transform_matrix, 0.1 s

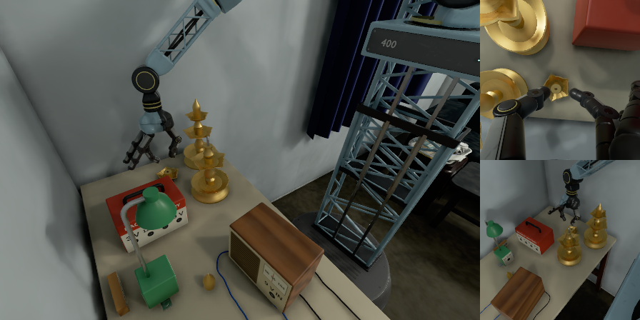R 629 -518 885, 3 17 -99, 100 -1 3, 35, tips 0 -30 176, 30 124 157, 0 28 178, -30 124 157. Camera 862 206 1415, -51 -61 -61, -78 62 4
matrix: 0.004 1.000 0.026 0.629 0.986 -0.008 0.166 -0.518 0.166 0.025 -0.986 0.885; gripper: 0.035; thumb: 0.000 -0.030 0.176; index: 0.030 0.124 0.157; middle: 0.000 0.028 0.178; ring: -0.030 0.124 0.157

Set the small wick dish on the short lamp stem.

matrix: -0.135 0.991 0.011 0.625 0.982 0.132 0.135 -0.540 0.132 0.029 -0.991 0.850; thumb: 0.000 -0.029 0.176; ring: -0.030 0.125 0.158
